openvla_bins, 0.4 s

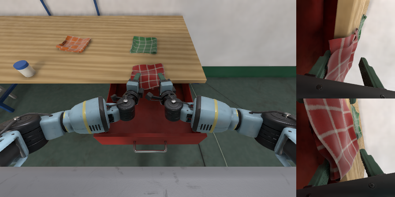R 60 -91 629, -18 -64 74, -3 -75 -66, 60. L -50 -91 633, 17 -64 75, 4 -76 -65, 60. Base. Head 0 55. Camera 1276, 0 -57 -82

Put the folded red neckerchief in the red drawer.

128 138 133 128 128 128 0 128 138 133 128 128 128 1 128 128 128 128 128
